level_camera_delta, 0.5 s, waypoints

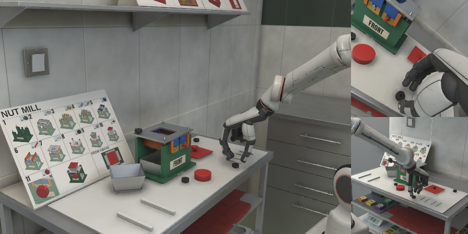R 229 475 1197, -1 100 1, -81 -1 59, 32, tips 22 40 177, 34 92 178, 9 93 178, -14 57 94, -30 55 84. Base. Camera 530, 0 27 96, 100 -2 0

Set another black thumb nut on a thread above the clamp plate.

R498526498500499501499t500500500i500500501r500500500l500500500 B500500500
